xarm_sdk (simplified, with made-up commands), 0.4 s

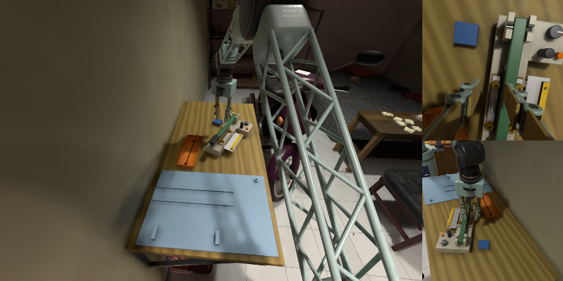R 947 222 154, -1 0 -100, -42 -91 0, 44. Camera 63 217 760, 73 6 -68, 9 -100 0
arm.set_servo_cartesian([947.5, 222.2, 153.9, 179.8, 0.4, -25.0])
arm.set_gripper_position(214)

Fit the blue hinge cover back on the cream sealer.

arm.set_servo_cartesian([1042.6, 244.4, 126.7, 180.0, 0.1, -25.0])
arm.set_gripper_position(378)
